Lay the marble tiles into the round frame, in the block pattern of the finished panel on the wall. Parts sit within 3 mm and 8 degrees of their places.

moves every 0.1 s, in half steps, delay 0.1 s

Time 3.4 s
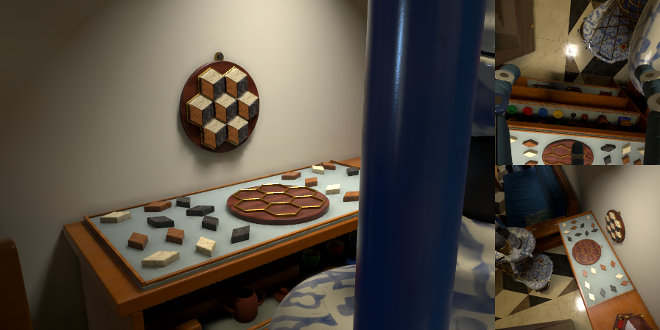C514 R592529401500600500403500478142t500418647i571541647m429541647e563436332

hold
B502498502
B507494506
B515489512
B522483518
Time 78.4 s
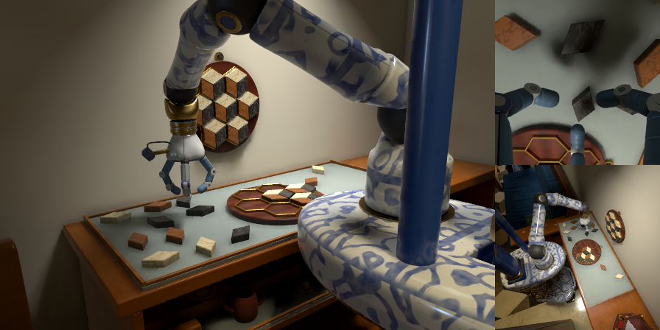C514 R463572481501600500490501599047t500469633i527516633m473516633e499475417

R392502494499476502500
R393500492498476504500
R392502494500476504500
R402510496501476503500
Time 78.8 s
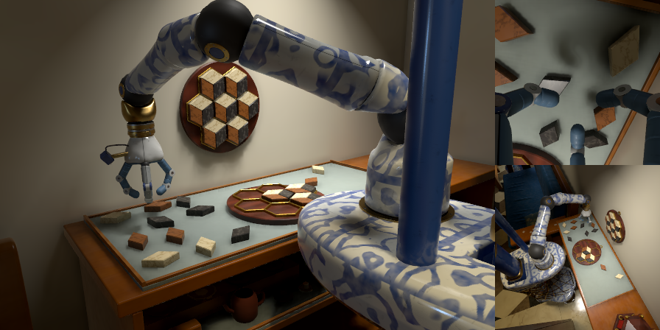C514 R439572479501600500471501596047t500469633i527516633m473516633e493485423

R417518496499478502500
R441522497498482504500
R461522499498488504500
R480512500
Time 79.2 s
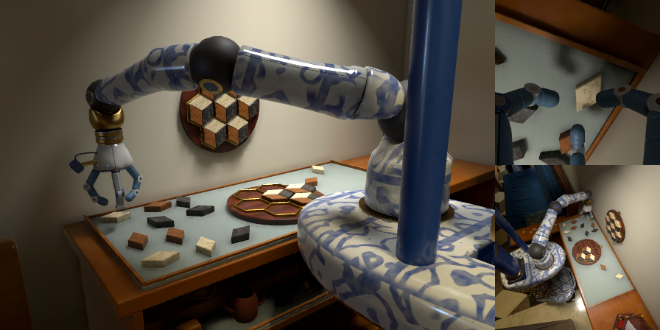C514 R423576478501600500458500591047t500469633i527516633m473516633e489498432

hold
R501500503
hold
hold
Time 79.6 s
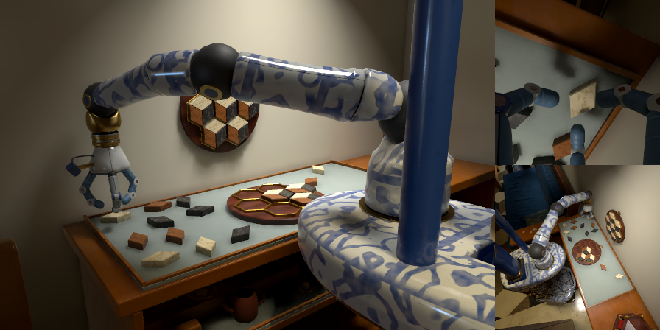C514 R421577478501600500457500590047t500469633i527516633m473516633e488501435

hold
R499498502
hold
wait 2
R499514508500498500500
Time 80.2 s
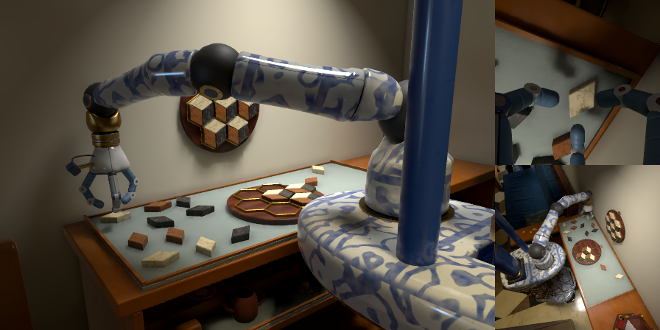C514 R421577478500600500457500590047t500469633i527516633m473516633e488501435

R498528514
R497530512e497526507
R498526504
R499518502
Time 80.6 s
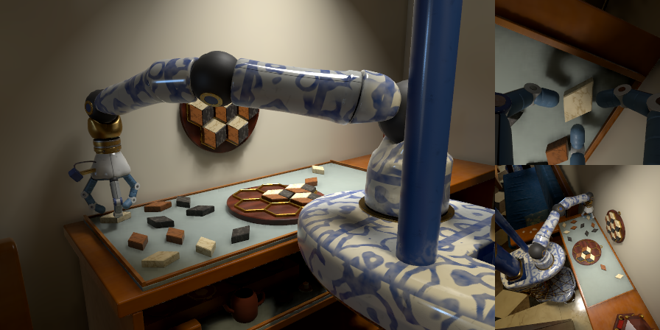C514 R421582481501600500456501590047t500469633i527516633m473516633e488505437

R499512502
R500504500
hold
hold
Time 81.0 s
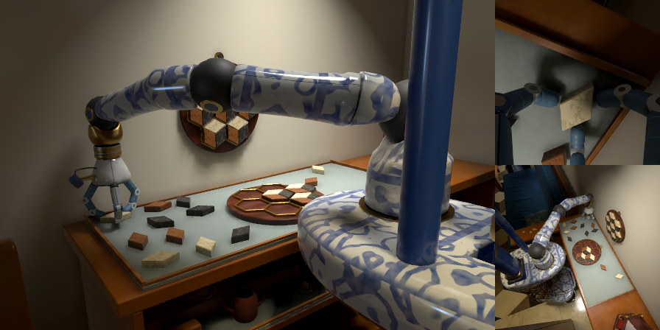C514 R421585481500600500456500590047t500469633i527516633m473516633e487507437

Rt500502500i498498500m502498500
Rt500504500i496497500m504497500
Rm504497500
Rt500503500i496498500m505498500
Ri499500500m501500500
Rt500503498i497499498m503498498
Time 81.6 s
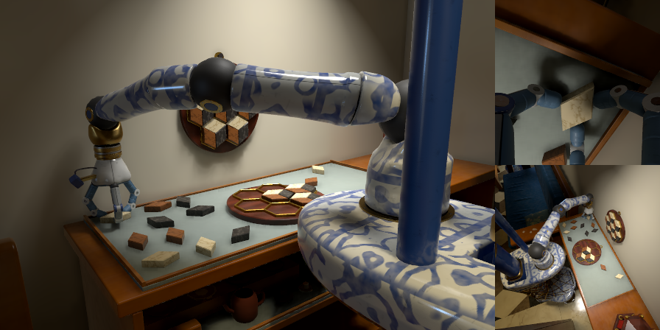C514 R421585481500600500456500590039t500472633i524514633m476514633e487507437

Rt500505497i496497497m504497497
R500492500t500504498
R502484501t500504499
R506470502
